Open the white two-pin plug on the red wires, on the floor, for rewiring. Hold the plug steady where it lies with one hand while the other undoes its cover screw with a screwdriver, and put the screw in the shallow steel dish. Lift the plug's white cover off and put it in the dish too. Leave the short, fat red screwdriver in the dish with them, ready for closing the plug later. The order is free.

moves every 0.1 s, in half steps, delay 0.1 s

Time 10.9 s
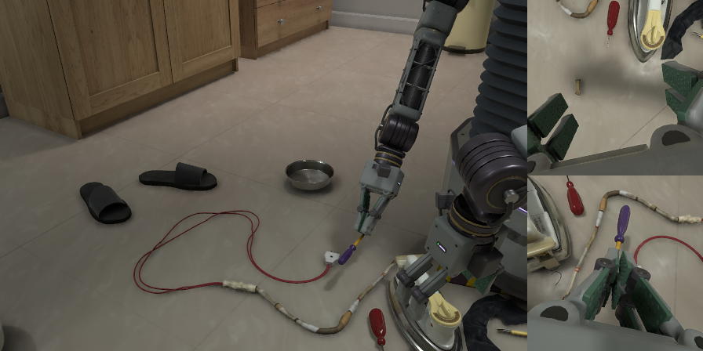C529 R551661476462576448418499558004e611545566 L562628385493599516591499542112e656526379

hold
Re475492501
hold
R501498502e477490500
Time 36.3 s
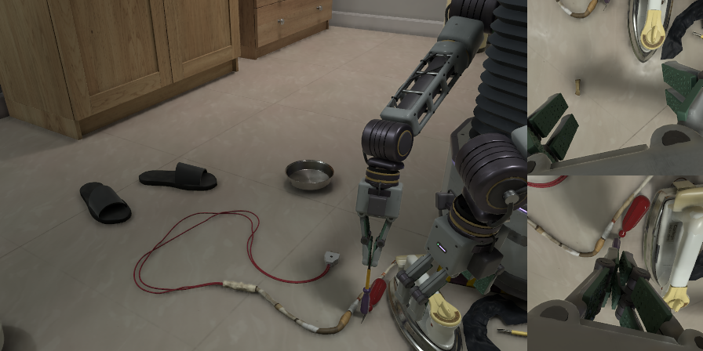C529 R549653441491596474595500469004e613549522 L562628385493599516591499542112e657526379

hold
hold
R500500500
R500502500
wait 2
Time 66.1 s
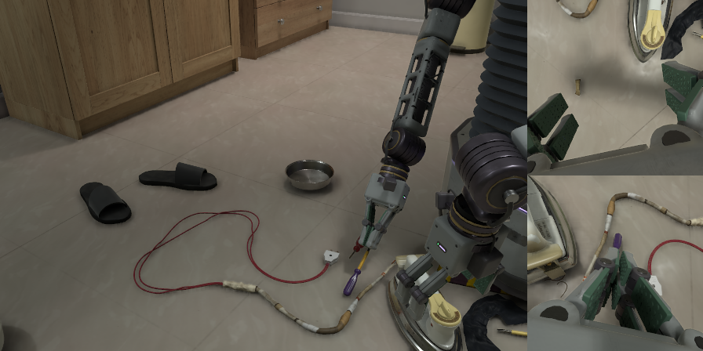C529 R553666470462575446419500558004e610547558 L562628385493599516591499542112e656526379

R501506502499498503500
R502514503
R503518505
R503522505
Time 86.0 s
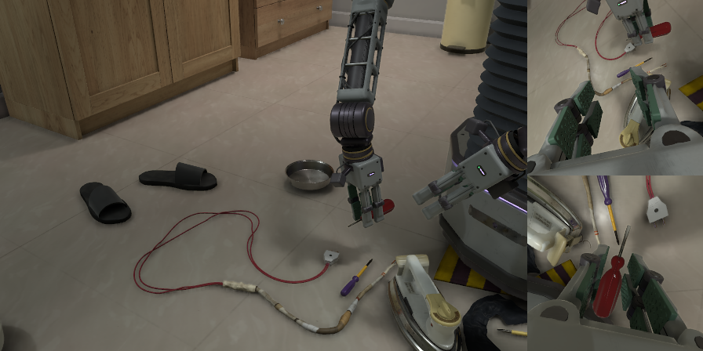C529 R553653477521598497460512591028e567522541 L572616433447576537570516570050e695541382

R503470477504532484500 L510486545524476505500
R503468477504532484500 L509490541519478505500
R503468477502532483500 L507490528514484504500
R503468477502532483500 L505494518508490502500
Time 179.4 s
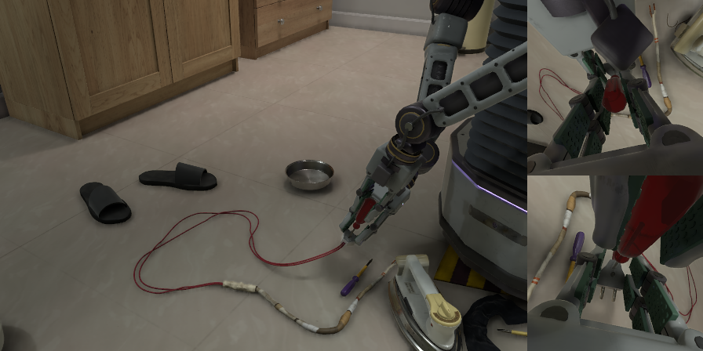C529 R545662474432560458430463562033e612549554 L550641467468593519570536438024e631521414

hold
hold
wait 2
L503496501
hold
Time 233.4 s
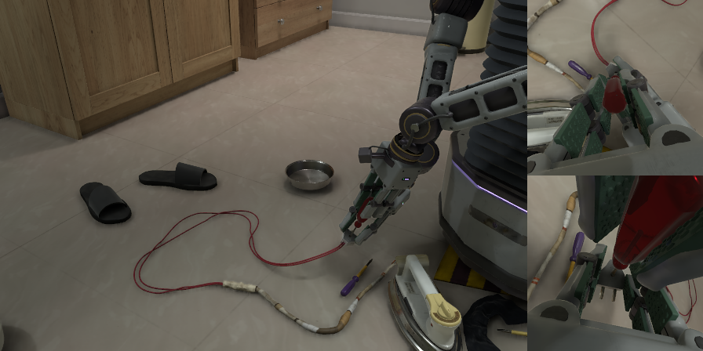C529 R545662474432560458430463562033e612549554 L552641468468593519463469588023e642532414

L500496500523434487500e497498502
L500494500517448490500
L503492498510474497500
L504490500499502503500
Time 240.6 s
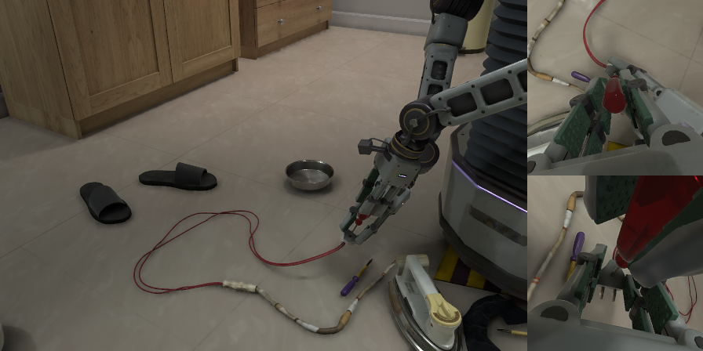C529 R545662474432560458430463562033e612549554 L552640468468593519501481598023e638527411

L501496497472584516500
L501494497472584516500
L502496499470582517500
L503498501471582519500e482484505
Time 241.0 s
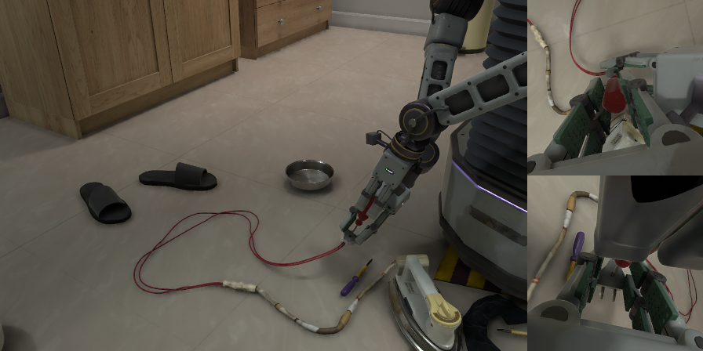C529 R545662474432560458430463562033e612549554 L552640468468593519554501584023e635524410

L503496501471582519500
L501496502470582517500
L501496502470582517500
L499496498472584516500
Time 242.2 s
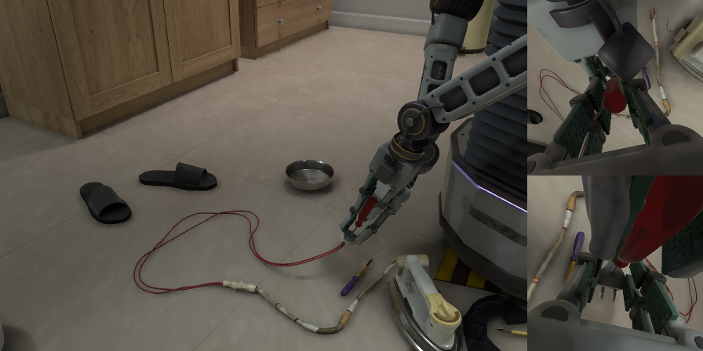C529 R545662474432560458430463562033e612549554 L551641468468593518570536439023e629518413

Le511512499
L503498501501500502500
L504498502
hold
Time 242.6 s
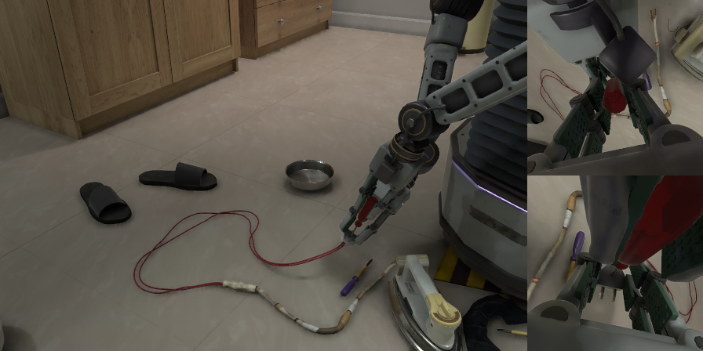C529 R545662474432560458430463562033e612549554 L552641468467593518570537439023e631521413

L504496502
L504496502
L500498500502502499500
L499498498
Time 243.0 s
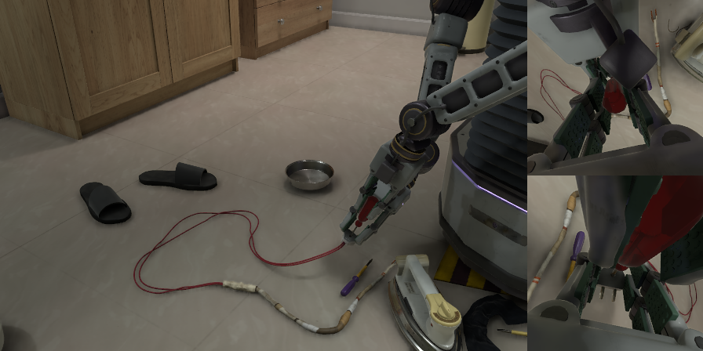C529 R546662474432560458430463562033e612549554 L552641469467593518570537439023e631521413

L499496498
L501496497
hold
hold
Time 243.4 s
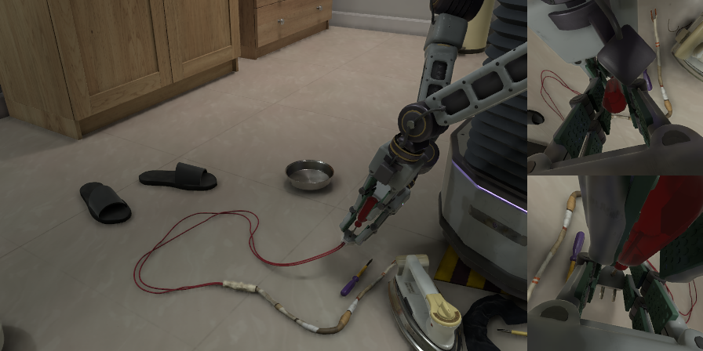C529 R545662474432560458430463562033e612549554 L551641468468593519570537439023e631521413

hold
L501496502510466494500
L501496502523434487500
L501496502528420484500
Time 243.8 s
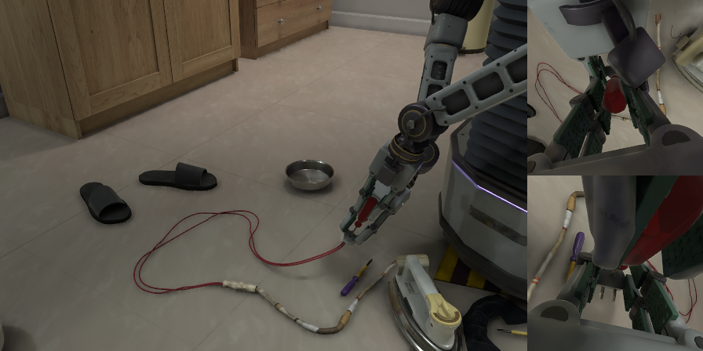C529 R545662474432560458430463562033e612549554 L551641468468593519580537454023e632521413

L502496499530418483500e510514501
L500496500530418483500
L499496498530418483500
L500496500530416483500
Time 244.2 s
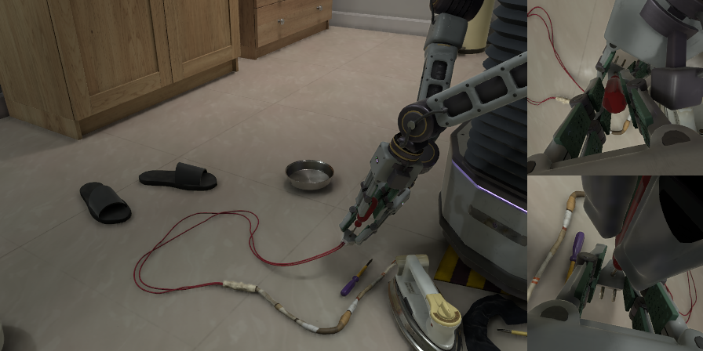C529 R545662474432560458430463562033e612549554 L551641468468593519594529516023e635524413

L500496500530416483500e511514503
L501496502528418484500
L500496500528418484500
L502496499531416485500
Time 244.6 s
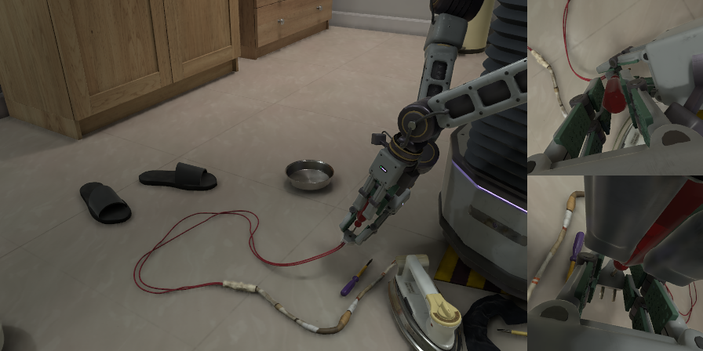C529 R545662474432560458430463562033e612549554 L551641469468593519568509573023e637527413

L502496499531416485500
L498496501530418483500e512512509
L498496501530418483500
L498496501528420484500e507506508
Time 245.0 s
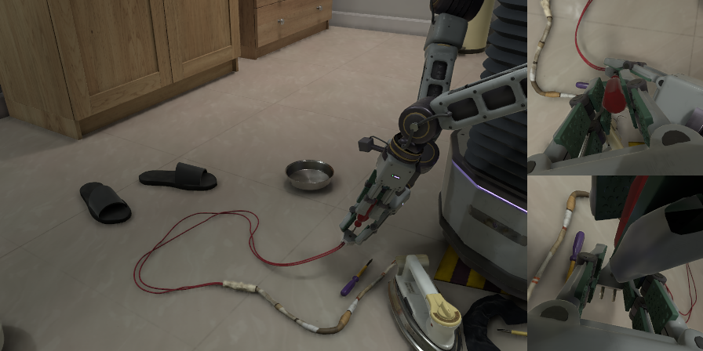C529 R545662474431560458430463562033e612549554 L551641468469593519512484598023e641531414

L503496501525426488500e500504500
L499496498525432488500e498498501
L499496498525434488500
L498496501523434487500e500502504
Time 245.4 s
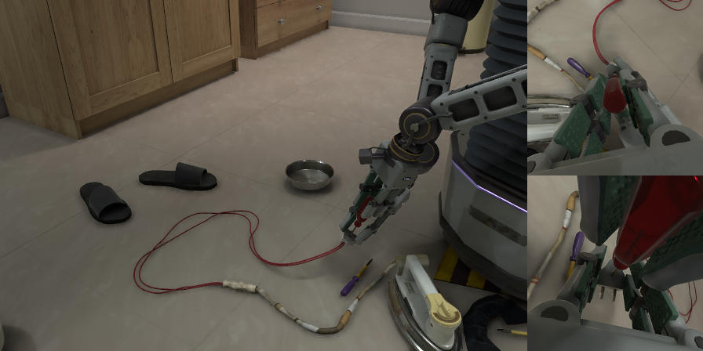C529 R545662474431559458430463562033e612549554 L551641468468593520458468585023e642532414

L501496502523434487500e496498500
L499494498520448491500
L502490499510474497500
L503488501499502503500
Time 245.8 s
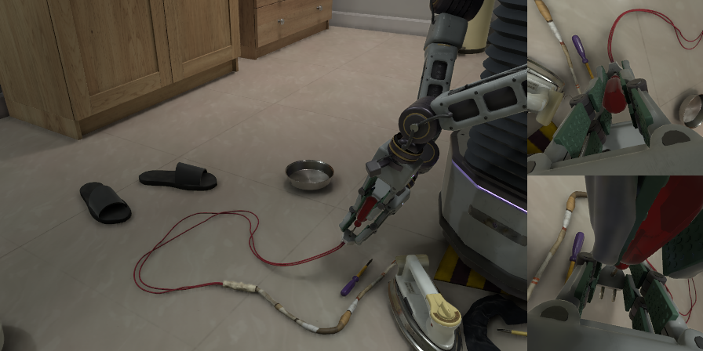C529 R545662474431559458430463562033e612549554 L551641468468593519426463557023e642532414

L502490499492522507500
L503494498484544509500
L502496499477568513500
L502496499472582516500
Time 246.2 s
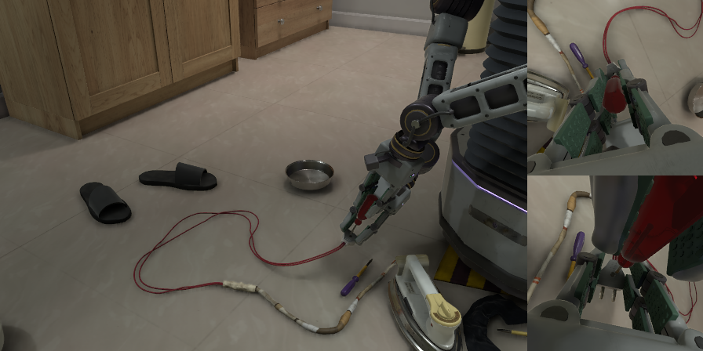C529 R546662474432560458430463562033e612549554 L552640468468593519442465573023e642531412

L500496500470586517500e479480496
L504496502470586520500
L502496499471584519500
L503496501470584517500e480480502
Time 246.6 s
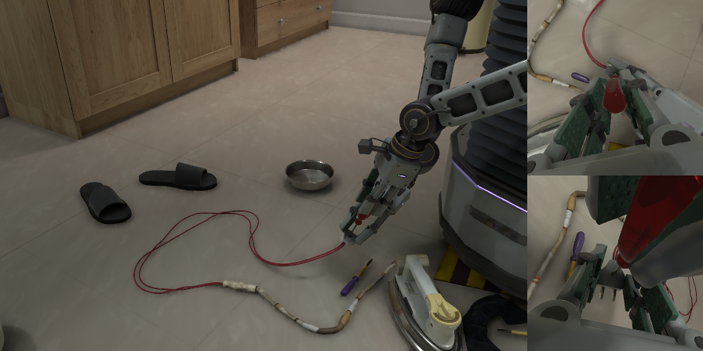C529 R545662474432560458430463562033e612549554 L552640468468593519503481598023e638528411

L503496501470584517500
L501496502470582517500
L501498497472582516500
L501496497473582518500e483482503
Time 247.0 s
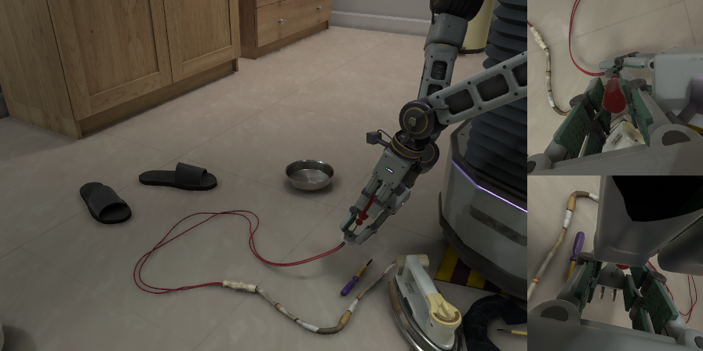C529 R545662474432560458430463562033e612549554 L552640468468593519561505579023e635524411

L502496499473582518500
L503496501471584519500
L503498501470584517500
L501496502470582517500e486484508
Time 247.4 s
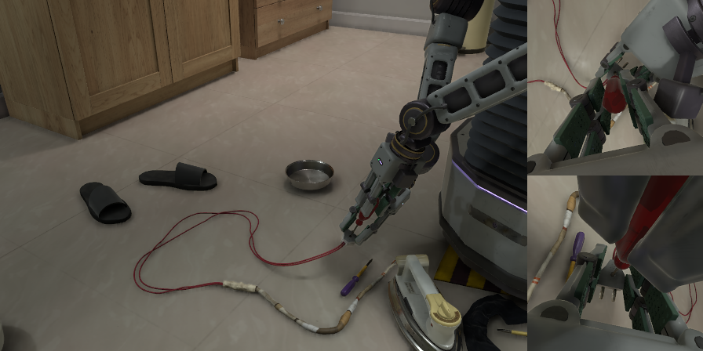C529 R545662474432560458430463562033e612549554 L552640468468593519593527526023e632521411

L500494500472582516500
L502496499473580518500
L502498496475576517500
L500498500480560514500
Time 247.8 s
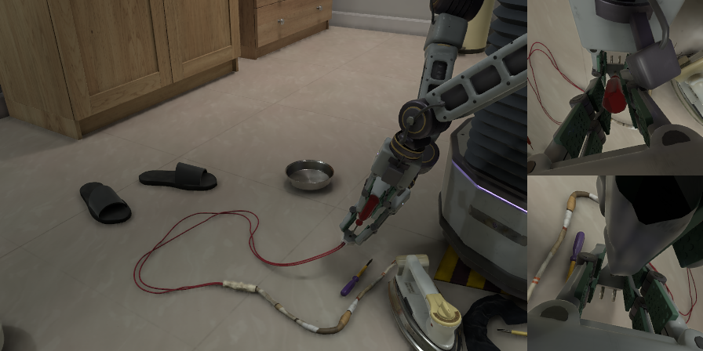C529 R545662474432560458430463562033e612549554 L552640468468593519585537463023e629518412

L498498501484540509500e507512505
L499500503491520505500
L500502500e512516505
hold
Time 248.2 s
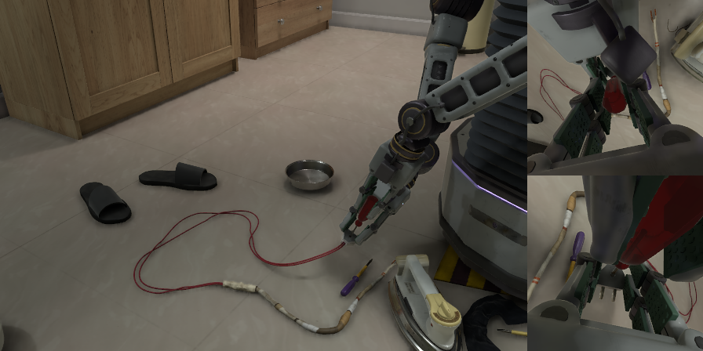C529 R545662474432560458430463562033e612549554 L551641468468593518570537439023e630519413

L503498501500500500500
hold
L504498502
L505498504
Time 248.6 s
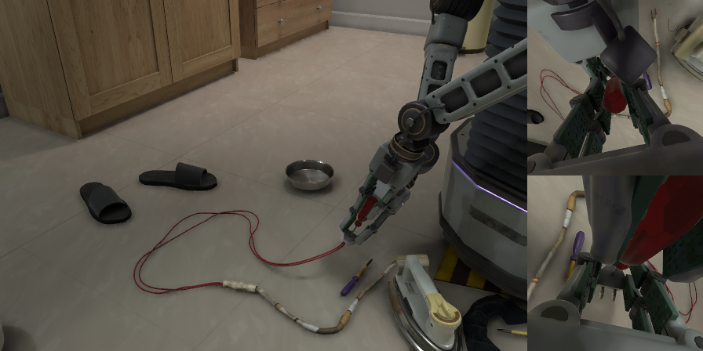C529 R545662474432560458430463562033e612549554 L551641468468593518570537439023e631520413

hold
hold
L502496499
hold
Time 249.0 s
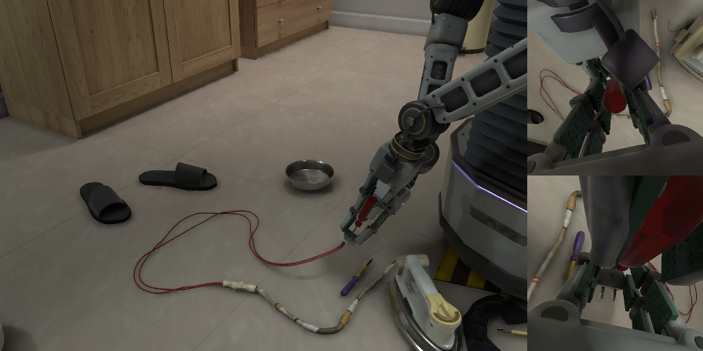C529 R545662474432560458430463562033e612549554 L552641469467593518570536439023e631520413

L499498498
hold
hold
hold
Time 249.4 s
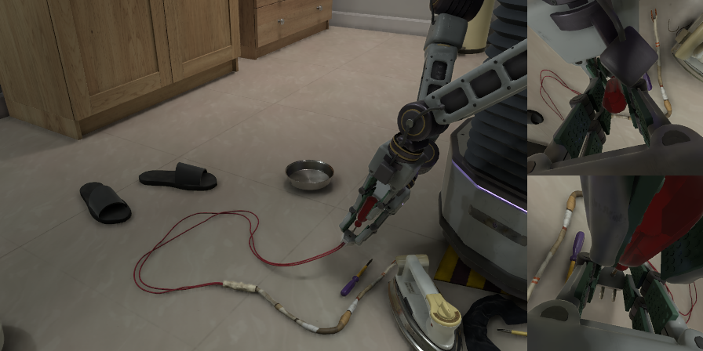C529 R545662474432560458430463562033e612549554 L551641469468593518571537439023e631520414

L501496497512468493500
L501496497524434486500
L502496499528420484500
L501496502528418484500
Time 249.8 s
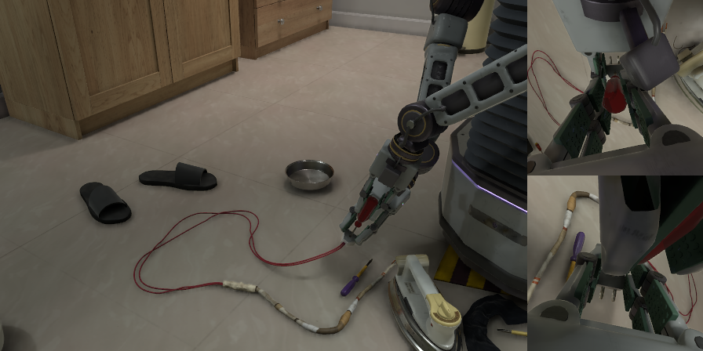C529 R545662474432560458430463561033e612549554 L551641468468593519588537469023e632522413

L500498500530418483500e511512503
L499496498530418483500
L502496499530416483500
L503496501528416484500
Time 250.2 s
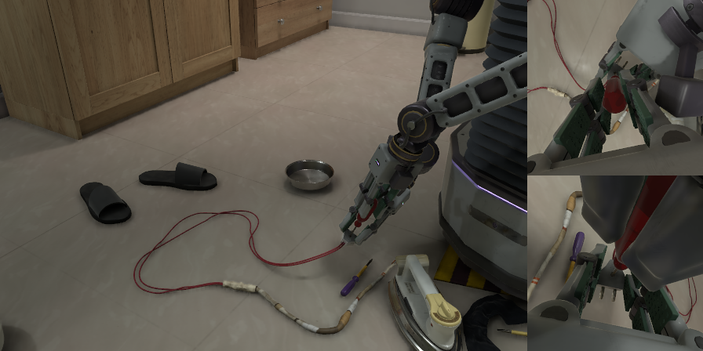C529 R545662474432560458430463561033e612549554 L551641468468593519591525533023e635524413

L502496499530418483500
L500496500530418483500e510512506
L500496500530416483500
L500496500530416483500
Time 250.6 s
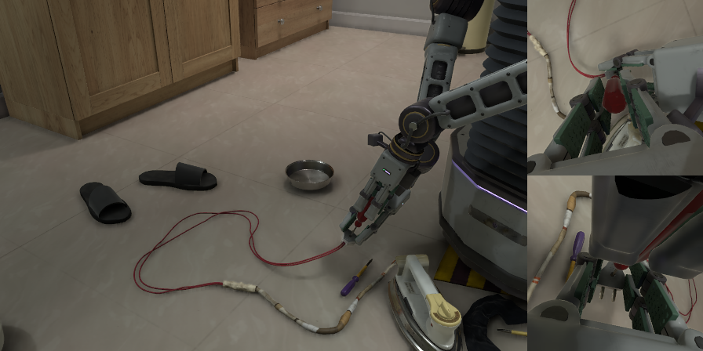C529 R545662474432560458430463562033e612549554 L552641468468593519562505578023e638528413

L500496500530418483500
L500496500530418483500
L500496500528420484500e511512507
L501496497527428487500
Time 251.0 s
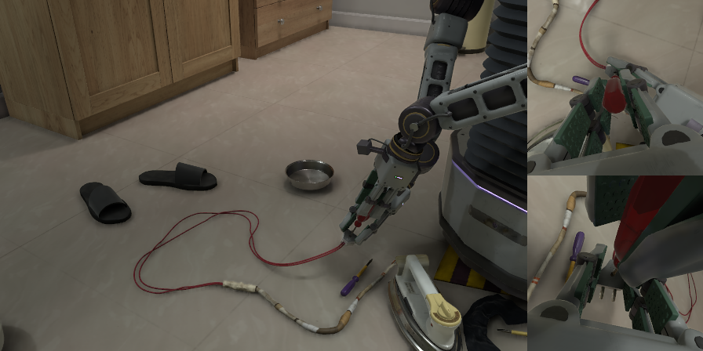C529 R545662474432560458430463562033e612549554 L551641468468593519496479598023e642531414

L502496499525432488500e500504500
L500496500523434487500e495496503
L498496501523434487500e494500506
L500496500523434487500e499502503
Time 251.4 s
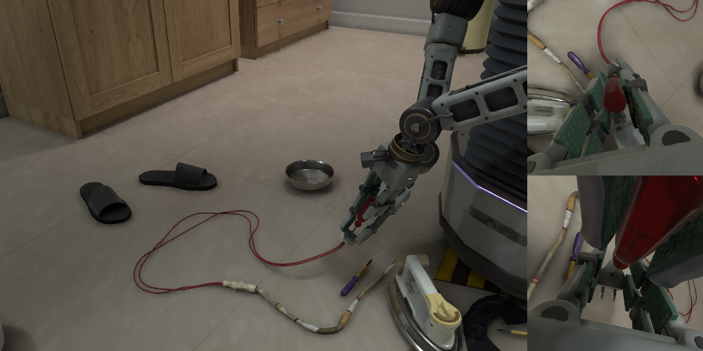C529 R545662474432560458430463562033e612549554 L551641468468593519447466577023e642532414

L500494500517448490500
L502490499510474497500e498500492
L503490501499502503500
L503490498492522507500
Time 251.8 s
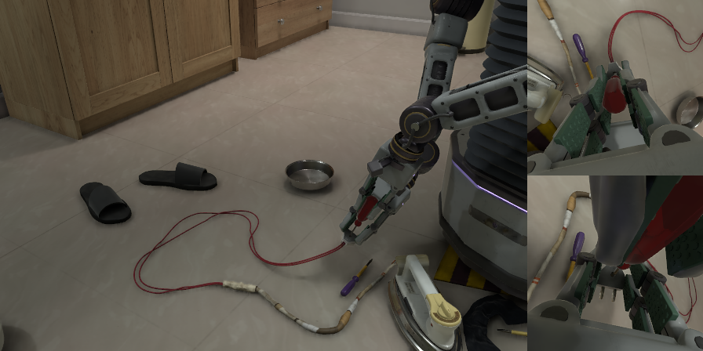C529 R545662474432560458430463562033e612549554 L551640468468593519425462555023e643532414

L504494500484544509500
L502496499476568514500
L500496500472582516500
L503496501470584517500e478480499
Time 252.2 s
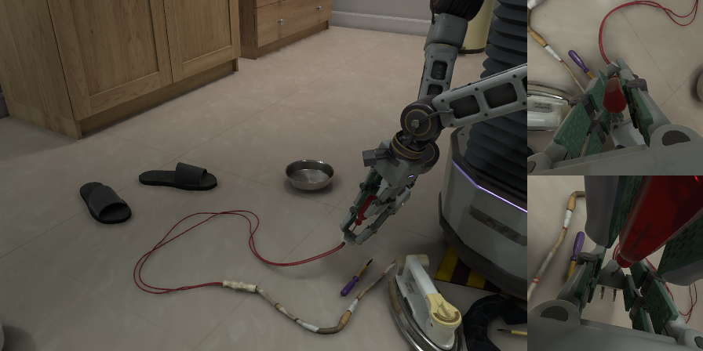C529 R545662474432560458430463562033e612549554 L552640468467593519456467583023e641530411

L503496501470582517500
L500496500472582516500
L500496500472582516500
L502496499473584518500e481482499
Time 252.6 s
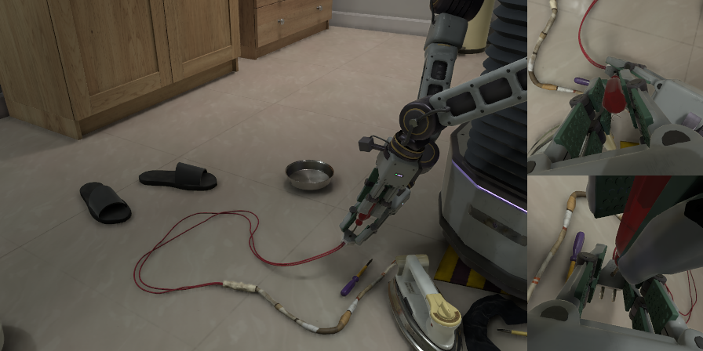C529 R545662474432560458430463562033e612549554 L552640468468593519517486598023e637526411

L503496501471584519500
L500496500470582517500
L503496501470582517500
L503496498471582519500e482482501
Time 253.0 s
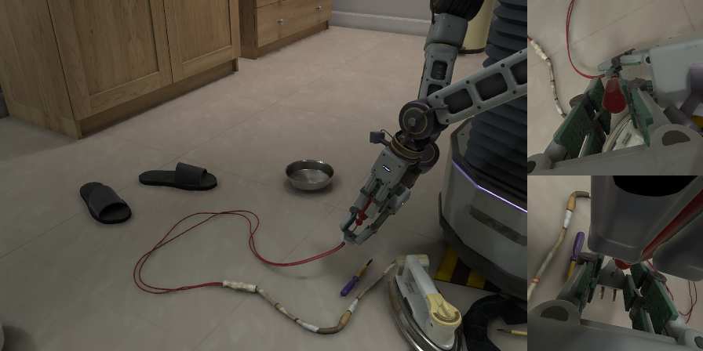C529 R545662474432560458430463562033e612549554 L552640468468593519566507575023e634523411

L502496499473584518500
L500496500472584516500
L503496501470582517500
L503496501471582519500
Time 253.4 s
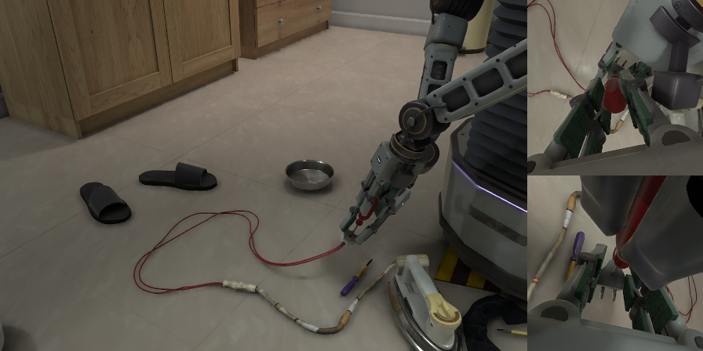C529 R545662474432560458430463562033e612549554 L552640468468593519595530511023e631519411

L500496500472580516500e487486510
L500496500474576515500
L500498500478562515500e499500505
L500500500485544511500e513516502
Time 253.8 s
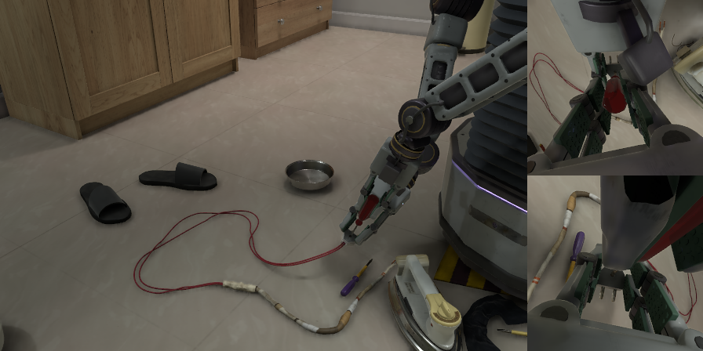C529 R545662474432560458430463562033e612549554 L552640468468593519583537458023e628516413

L500500500491524505500
L500500500e511514503
Le512514500
L503498501
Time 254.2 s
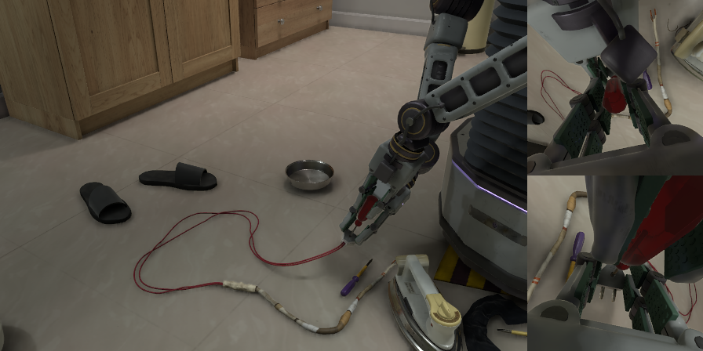C529 R545662474432560458430463562033e612549554 L551641468468593519570536439023e630519413

hold
L504496502
L504496502
L504496502
